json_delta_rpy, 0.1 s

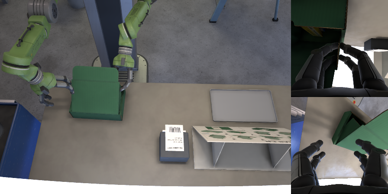R 547 -138 990, -5 26 -96, -45 86 26, 83, tips 18 -50 147, 18 49 147, -18 49 147, -18 -50 147. L 483 106 936, 83 -12 -55, 10 99 -7, 0, tips 18 5 146, 18 -7 146, -18 -9 145, -18 4 145. Base. Camera 1014 228 1898, -45 -1 -89, -2 100 0

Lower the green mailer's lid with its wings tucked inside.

{"right": {"position": {"x": 9.1, "y": 7.9, "z": -0.8}, "rotation": {"roll": 0.7, "pitch": 0.7, "yaw": 1.6}, "grip": 0.71, "thumb": {"thumb_x": 0.0, "thumb_y": 2.8, "thumb_z": 0.0}, "index": {"index_x": 0.0, "index_y": -4.1, "index_z": 0.0}, "middle": {"middle_x": 0.0, "middle_y": -4.1, "middle_z": 0.0}, "ring": {"ring_x": 0.0, "ring_y": 3.3, "ring_z": 0.0}}}
